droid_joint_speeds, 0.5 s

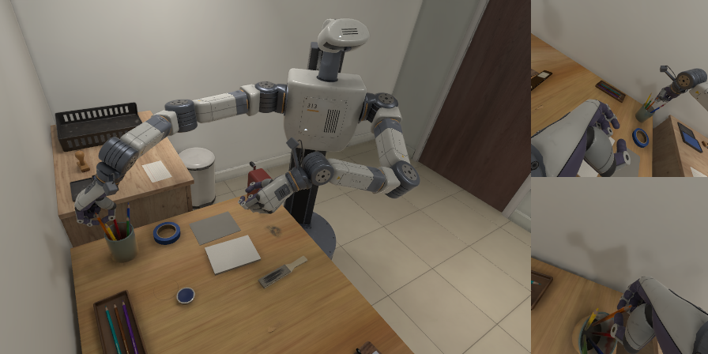R joints 86 55 -76 48 -125 80 -117, 644 -623 82, -1 11 -99, 36 -93 -11, 0, tips 17 35 107, 19 54 108, 6 43 74, -10 40 66, -22 40 59. L joints 72 5 -66 82 68 -46 77, 555 -242 166, -32 -81 -49, -94 31 12, 10, tips 17 -29 107, 18 -64 107, 6 -43 74, -10 -40 67, -21 -39 60. Torso joints 563. Camera 1222 -166 732, -80 -2 -59, -8 99 7

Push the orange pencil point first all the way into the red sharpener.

[0.01, 0.00, 0.00, 0.00, 0.00, 0.00, 0.00, 1.00, 0.002, 0.007, -0.005, 0.002, -0.006, -0.003, 0.000, 0.000, -0.012, 0.000, 0.000, -0.009, 0.002, 0.002, -0.009, 0.00, 0.00, 0.00, 0.00, 0.00, 0.00, 0.00, 0.90, 0.000, 0.000, 0.000, 0.000, 0.000, 0.000, 0.000, 0.000, 0.000, 0.000, 0.000, 0.000, 0.000, 0.000, 0.000, 0.000]
